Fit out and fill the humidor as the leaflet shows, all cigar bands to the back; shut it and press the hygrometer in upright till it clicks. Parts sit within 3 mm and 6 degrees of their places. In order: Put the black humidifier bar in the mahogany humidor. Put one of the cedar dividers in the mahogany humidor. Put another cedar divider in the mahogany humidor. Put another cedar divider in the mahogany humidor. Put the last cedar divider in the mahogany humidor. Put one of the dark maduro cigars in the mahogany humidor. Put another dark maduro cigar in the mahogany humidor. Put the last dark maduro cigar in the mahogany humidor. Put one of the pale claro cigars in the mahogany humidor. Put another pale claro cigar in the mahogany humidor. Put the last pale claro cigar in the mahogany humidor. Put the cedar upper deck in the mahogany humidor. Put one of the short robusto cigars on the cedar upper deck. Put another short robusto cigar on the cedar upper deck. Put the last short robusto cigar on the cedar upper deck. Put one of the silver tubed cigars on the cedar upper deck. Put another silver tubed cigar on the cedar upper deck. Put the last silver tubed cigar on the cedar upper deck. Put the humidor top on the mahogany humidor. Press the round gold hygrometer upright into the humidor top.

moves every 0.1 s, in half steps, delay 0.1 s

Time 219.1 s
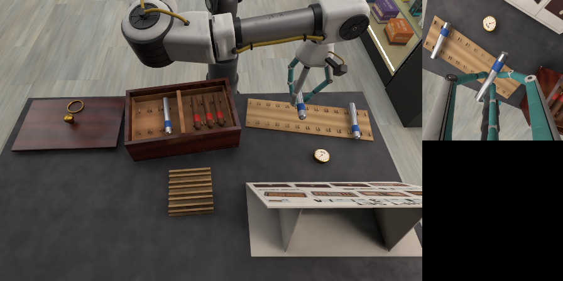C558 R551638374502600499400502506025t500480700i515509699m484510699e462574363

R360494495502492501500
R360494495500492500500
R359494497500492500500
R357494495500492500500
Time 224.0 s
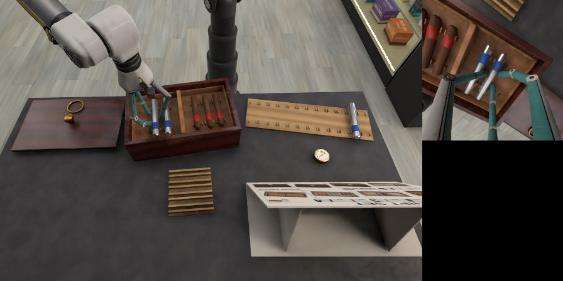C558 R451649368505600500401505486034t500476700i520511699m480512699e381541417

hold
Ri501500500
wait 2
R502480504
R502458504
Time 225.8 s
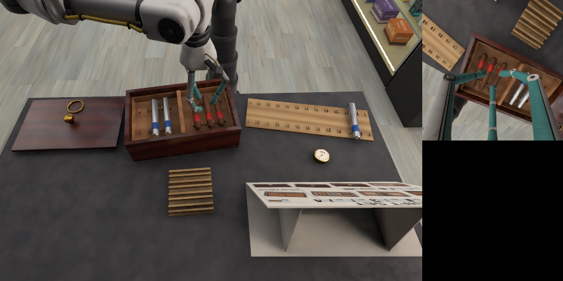C558 R493634369503600500400503495035t500476700i521512699m479512699e401560388

R636512507
R636512507500506500500
R635510506500506500500
R634512508500508500500
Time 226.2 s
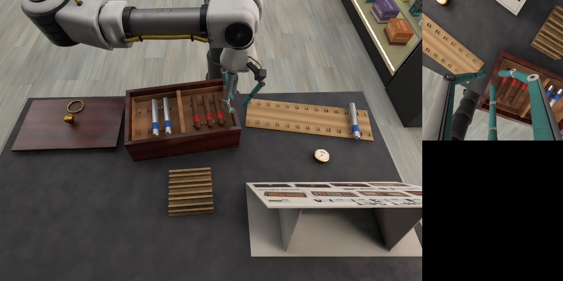C558 R515637370503600500400503499035t500476700i521512699m479512699e423569373

R634512508497508500500
R636512507497508500500
R636512507497506500500
R636512507500506500500
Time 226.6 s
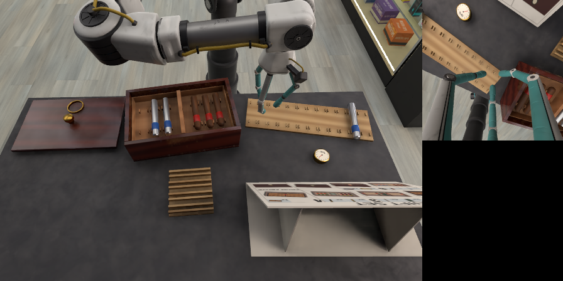C558 R538639370502600500400502504035t500476700i521512699m479512699e446575366

R635512506500506500500
R635510506498506499500
R635512506498508499500
R635512506498508499500
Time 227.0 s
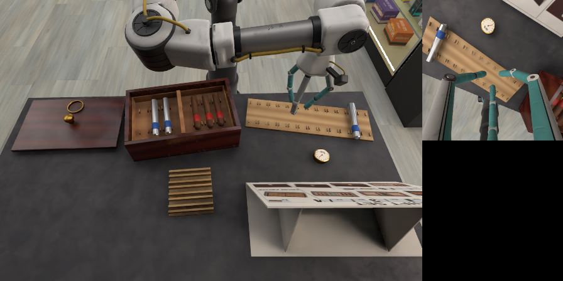C558 R561641371501600500400501507035t500476700i521512699m479512699e469578364

R635512506
R635512506498506499500
R636512507497506500500
R634514508497508500500
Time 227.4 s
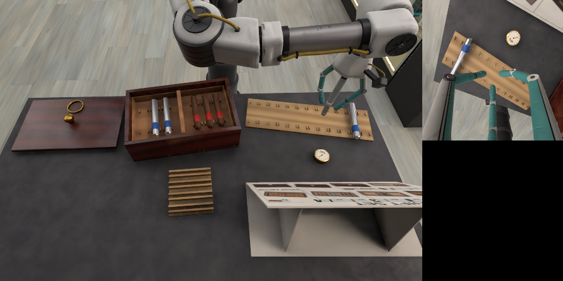C558 R583644371501600501401500511035t500476700i521512699m479512699e491578367

R629522507498508499500
R616534505498508499500
R580544504
R542546503
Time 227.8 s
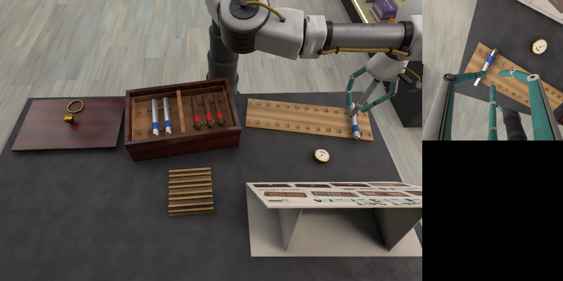C558 R604648372500600501401499515035t500476700i521512699m479512699e513577375

R510534502
hold
hold
hold
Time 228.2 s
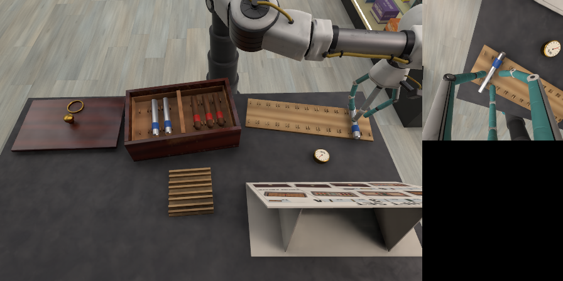C558 R607654372500600500401500516035t500476700i521512699m479512699e518579378

hold
R502504504
R500510503
R500522503
R499530502
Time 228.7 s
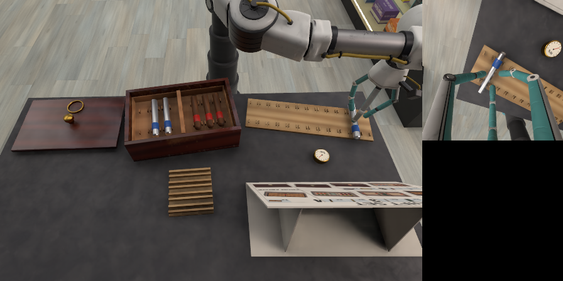C558 R607655372500600500401500516035t500476700i521512699m479512699e518579378

R499536502
R500534503
R500524503
R500514503
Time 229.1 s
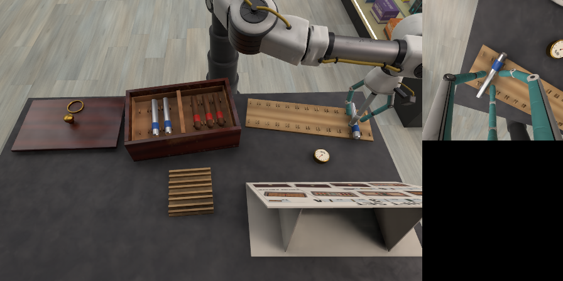C558 R607660372500600500401500516035t500476700i521512699m479512699e518582380

R500506503
hold
hold
Rt500504500i498499500m502499500
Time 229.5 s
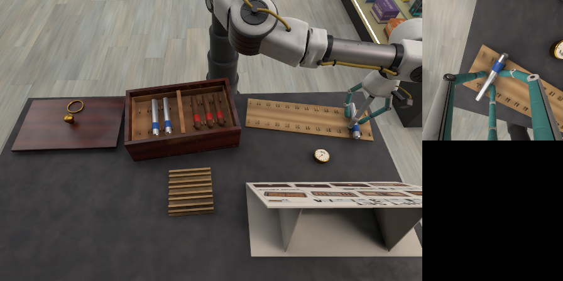C558 R607662372500600500401500516035t500476700i521512699m479512699e518582380

Rt500505500i496498500m504497500
hold
Rt500503499m502499499
Rt500505498i497498499m504498498
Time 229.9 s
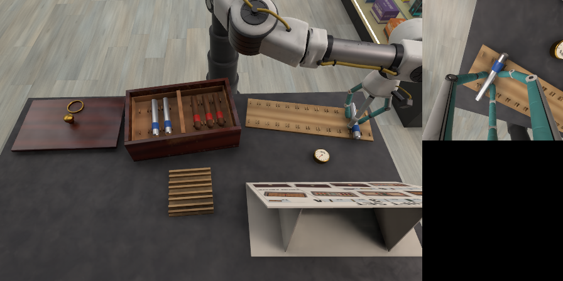C558 R607662372500600500401500516029t500479700i518511699m482511700e518582380

Rt500506498i496497498m505497498
Rm504496499
Ri497496499
Rm501496500
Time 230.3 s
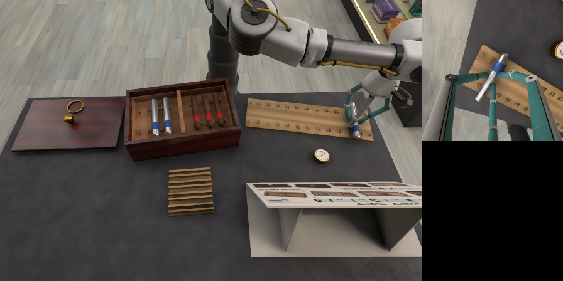C558 R607662372500600500401500516025t500481699i516511698m484511699e518582380

hold
hold
R500480503i498497499m503497499
R500458503
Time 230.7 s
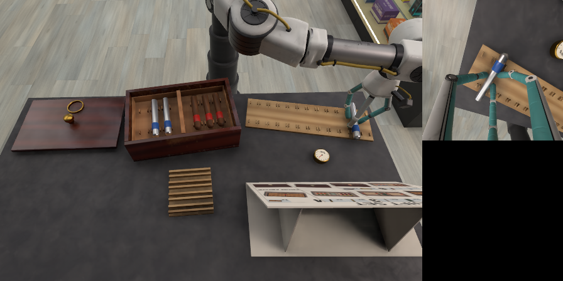C558 R607662372500600500401500516025t500481699i516510699m484511699e518582380

R500420503500498500500
R493394503500496503500
R470384501500494503500
R438396501500492503500
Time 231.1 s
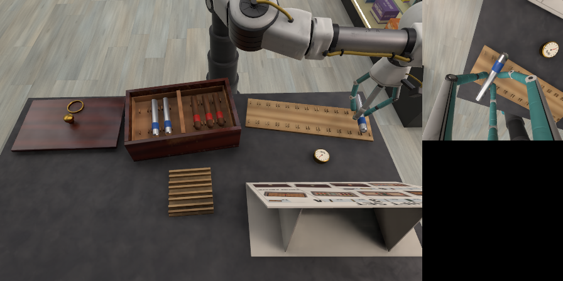C558 R607650372500600500401500515025t500481699i516510699m484511699e518578378

R402428500500492503500
R377458498500492503500
R365482498500494503500
R362490499502494504500
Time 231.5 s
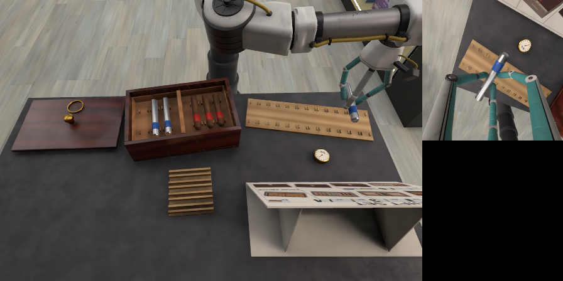C558 R591638371499600499401499510025t500481699i516510699m484511699e505573370

R361494501502494504500
R361494501502494504500
R361496501500492503500
R362496499500492503500
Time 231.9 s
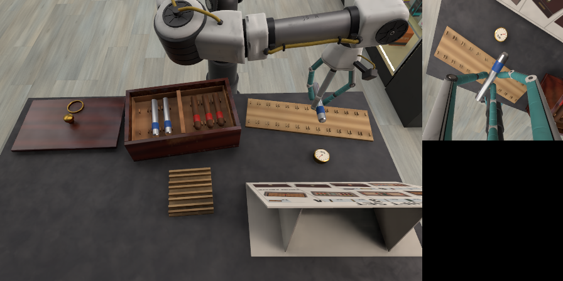C558 R567637371498600500400499507025t500481699i516510699m485511699e483574364

R362496499502492504500
R362494499502494504500
R362494499502494504500
R362496499500494503500
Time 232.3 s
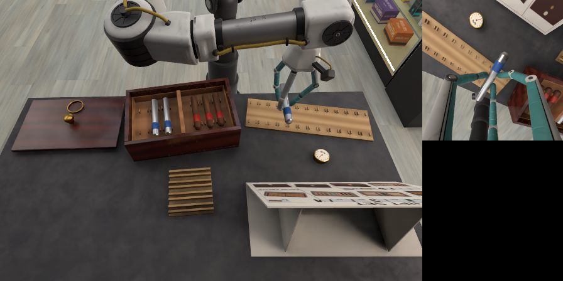C558 R541637370497600500400497502025t500481699i516510699m485511699e455573364

R361496501500494503500
R362496499500494503500
R362494499500494503500
R364494500500494503500m502496499
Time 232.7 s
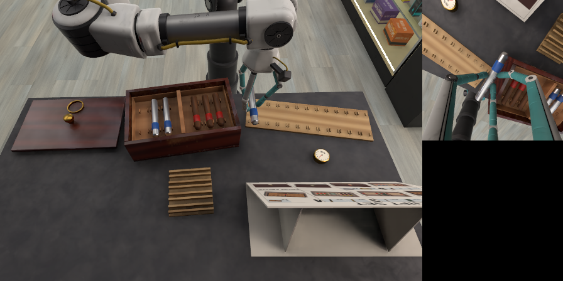C558 R517637369497600500400497498025t500481699i516510699m485511699e432570369

R362494499500494503500
R362496499500494503500
R362494499500492503500
R362494499500492503500
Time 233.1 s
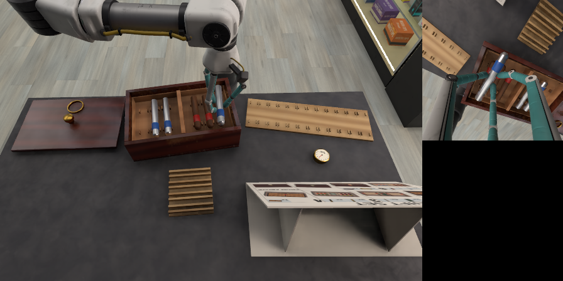C558 R497636368496600500400496495025t500481699i516510699m485511699e415565378

R362494499499494504500
R364494500500494503500
R364494500500494503500
R362494499500494503500
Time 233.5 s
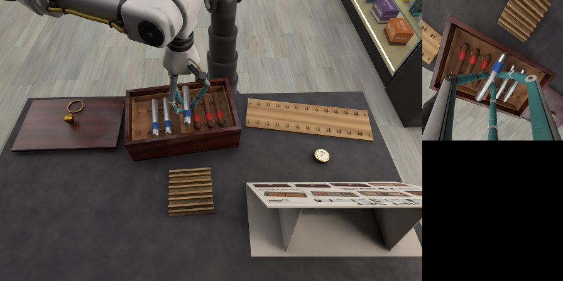C558 R471636368495600499401494491025t500481699i516510699m485511699e392553398

R364494500500494503500
R369494499500494503500
R392494501
R420496500499496502500e472466568
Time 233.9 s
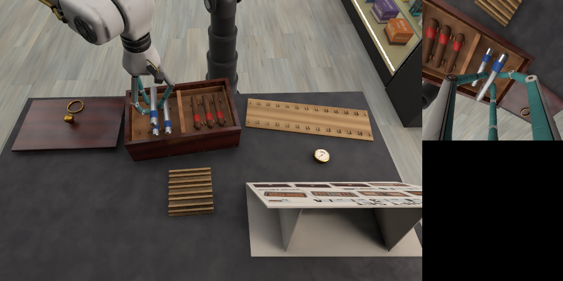C558 R448635367493600499401493487025t500481699i515510699m485511699e382542416

R456496501
hold
R496496502m501495499
R500498503
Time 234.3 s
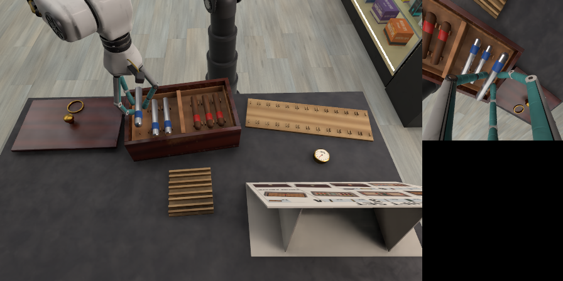C558 R443635367493600499401493486025t500481699i515510699m485511699e380540420

Rm502497499
hold
R502504501
R502516501500498500500
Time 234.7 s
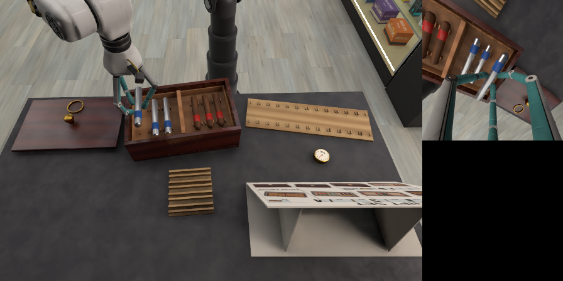C558 R442635367493600499401493486025t500481699i515510698m485511699e380540421

R502534501
R502550501500496500500
R503556502
R503550502
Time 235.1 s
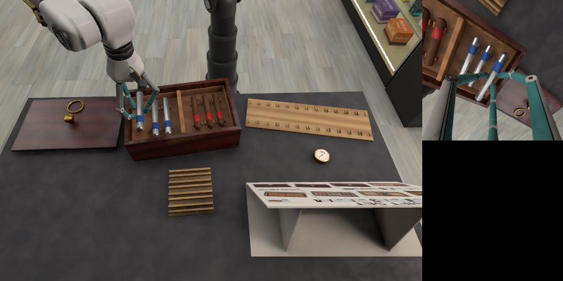C558 R442641367493600499401493485025t500481699i515510698m485511699e380540419

R500540503
R500526503
R500516503
hold
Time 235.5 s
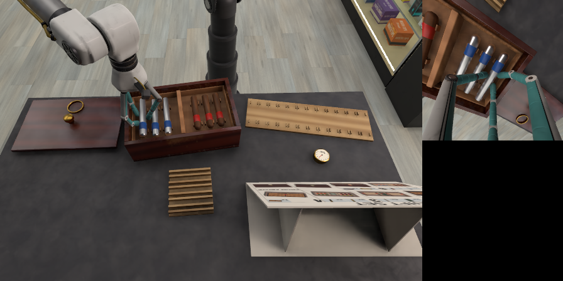C558 R442648367493600499402493484025t500481699i515510698m485511699e381542416

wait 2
Rm502497499
Rt500502499i500498500m500498499
Rt500498500i503500501m497500500
Rt500496500i505501501m495501501
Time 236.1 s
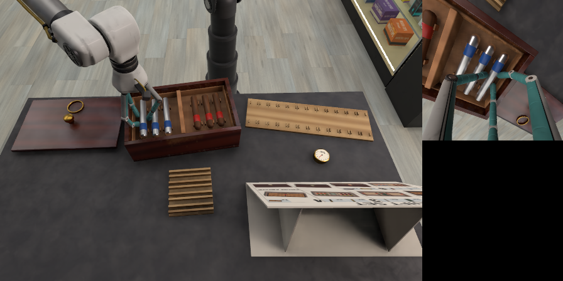C558 R442649367493600499402493484025t500481699i515510698m485511699e381542416

Rt500496500i505502501m495502501
Rt500497500
hold
Rm499500500
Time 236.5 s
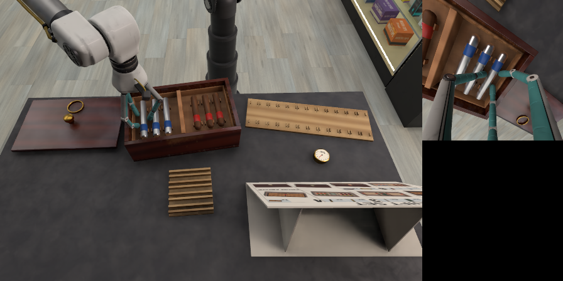C558 R442649367493600499402493484034t500477699i520512700m480512700e381542416

Rt500498501
hold
Rt500498501
hold
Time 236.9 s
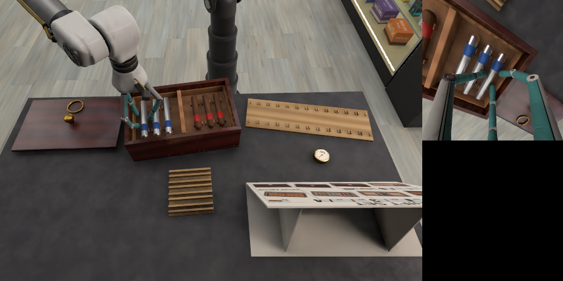C558 R442649367493600499402493484035t500476699i521512700m479512700e381542416

hold
R502480504t500498500
R505460503
R514432505500500497500
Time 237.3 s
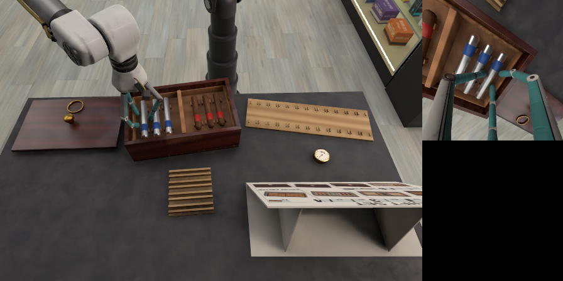C558 R443648367493600499401493484036t500475700i521512700m479512700e381542416

R530418506500502493500t500501500
R562432512501502491500
R589458516502502490500
R593484516t500501500
